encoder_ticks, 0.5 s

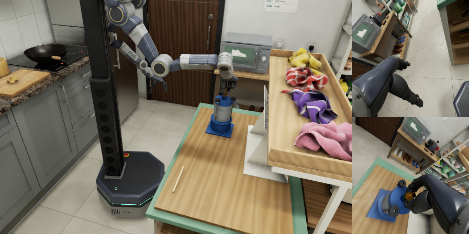R joints 12 43 3 53 34 -88 -77, 592 -214 1046, 0 0 -100, 44 90 0, 21, tips 15 28 124, 24 64 125, 6 64 125, -10 40 59, -21 40 54. L joints 2 -39 12 80 35 -5 -26, 191 289 797, 0 0 -100, -96 -29 0, 96, tips 15 12 123, 21 -106 124, 4 -106 125, -13 -107 122, -28 -104 102. Torso joints 814. Base. Camera 370 -1440 1655, -2 85 -53, 100 4 2
2182,2539,2084,2652,2434,1051,1171,21,15,28,124,24,64,125,6,64,125,-10,40,59,-21,40,54,2068,1600,2190,2956,2449,1990,1755,96,15,12,123,21,-106,124,4,-106,125,-13,-107,122,-28,-104,102,814,0,0,2048

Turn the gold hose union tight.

2143,2444,2109,2804,2352,1148,1428,6,17,54,115,22,52,121,6,53,121,-10,42,57,-21,41,52,2068,1600,2190,2955,2448,1990,1755,96,15,12,123,21,-106,124,4,-106,125,-13,-107,122,-28,-104,102,814,0,0,2048
